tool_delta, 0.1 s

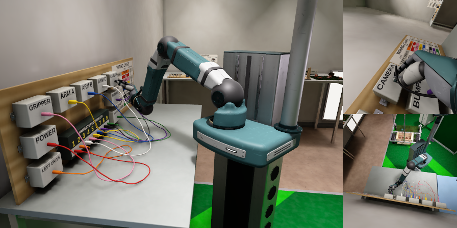R -295 226 1294, -86 -50 9, 10 0 99, 2, tips 15 36 124, 15 61 126, 7 45 63. Base. Camera 491, 0 31 95, 100 1 0

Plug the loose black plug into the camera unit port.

R497499502502504501498t502517494i503483494m500500500 B500500500
